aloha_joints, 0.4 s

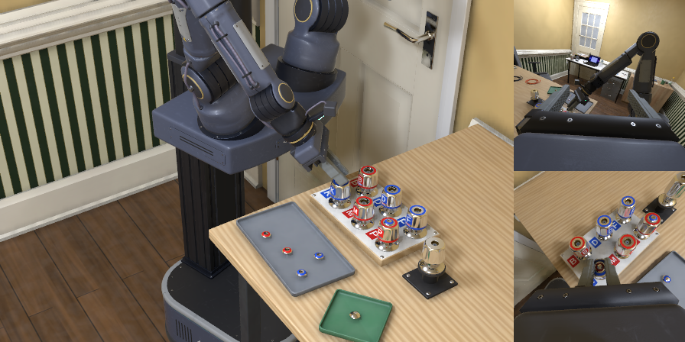R joints 9 11 -7 128 51 17 79, 441 -222 90, 53 35 -77, 55 -83 0, 19. L joints -15 -10 -9 121 69 72 80, 308 32 390, 6 -100 -7, -99 -7 13, 110. Torso joints 522. Camera 1257 -1406 1145, -54 60 -59, 76 65 -2
[-0.269, -0.169, -0.150, 2.114, 1.208, 1.250, 1.395, 1.00, 0.151, 0.185, -0.120, 2.230, 0.890, 0.298, 1.384, 0.17, 0.522]

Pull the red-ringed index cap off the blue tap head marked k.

[-0.268, -0.168, -0.150, 2.115, 1.208, 1.250, 1.393, 1.00, 0.087, 0.145, -0.166, 2.216, 0.761, 0.328, 1.534, 0.00, 0.522]
